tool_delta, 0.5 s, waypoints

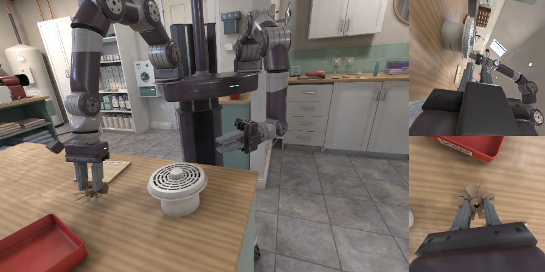R -339 314 482, -9 98 -18, -99 -7 10, 32. L 35 251 561, -87 3 -49, -2 -100 -2, 21. Base. Camera 374, -3 36 93, 100 7 0

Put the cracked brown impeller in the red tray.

R577506475500499500468 L500500500501500500500 B500500500
